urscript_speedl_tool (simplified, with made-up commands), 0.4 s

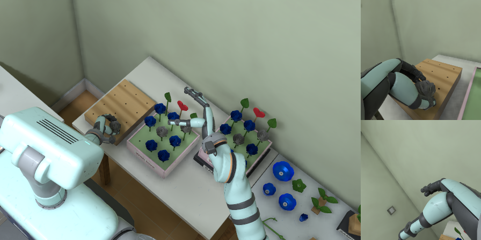R 99 947 561, -90 10 42, 41 -12 90, 81, tips 13 -10 103, 18 89 104, 3 90 105. L -94 1441 758, 60 73 33, 34 13 -93, 36, tips 12 -11 105, 18 -60 106, 3 -58 106. Base. Camera 1537, 9 87 48, 99 -10 0

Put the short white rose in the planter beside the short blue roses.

right: speedl(in_tool([0.000, 0.000, 0.001, 0.00, 0.00, 0.00]), a=5)
right: rq_move(0)
right: set_thumb([0.000, 0.000, 0.000])
right: set_index([0.000, 0.000, 0.000])
right: set_middle([0.000, 0.000, 0.000])
left: speedl(in_tool([0.098, -0.004, -0.089, -0.01, 0.00, 0.02]), a=5)
left: rq_move(192)
left: set_thumb([0.000, 0.000, 0.000])
left: set_index([0.000, 0.000, 0.000])
left: set_middle([0.000, 0.000, 0.000])
set_base([0.000, 0.000, 0.000])
